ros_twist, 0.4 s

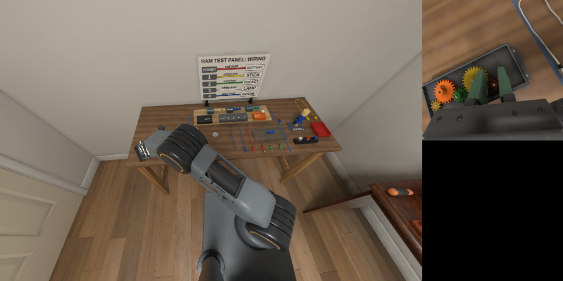R 449 431 65, 68 -13 -72, -20 -98 -1, 21. Base. Camera 12 167 724, 58 0 -82, 1 -100 0

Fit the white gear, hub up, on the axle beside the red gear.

twist: {linear: {x: 0.013, y: -0.039, z: 0.105}, angular: {x: 0.00, y: 0.00, z: 0.00}}
gripper: {position: 0.021}
cmd_vel: {linear: {x: 0.000, y: 0.000}, angular: {z: 0.000}}
